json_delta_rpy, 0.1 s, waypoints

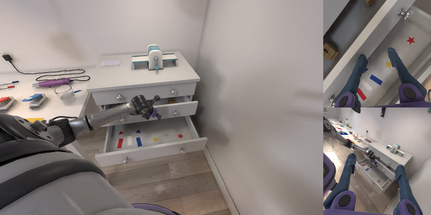R 437 -107 1113, 5 99 -15, 100 -6 -4, 100. L 531 397 676, 54 8 -84, 13 -99 -1, 54. Camera 108 48 1242, 60 42 -68, 57 -82 0

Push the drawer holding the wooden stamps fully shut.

{"right": {"position": {"x": -0.1, "y": 0.0, "z": 0.0}}, "left": {"position": {"x": 28.3, "y": 28.4, "z": 0.9}, "rotation": {"roll": 3.1, "pitch": -1.5, "yaw": 0.2}}}
